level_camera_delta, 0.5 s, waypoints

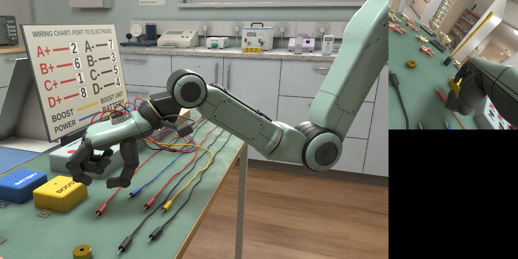R -188 311 600, -29 96 -5, -91 -29 -28, 13, tips 22 34 128, 23 79 130, 8 53 90, -13 48 79. Base. Camera 1084, 0 30 95, 100 -1 0

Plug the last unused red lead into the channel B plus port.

R503500498465556491500t500500500i500500500m500500500r500500500 B500500500
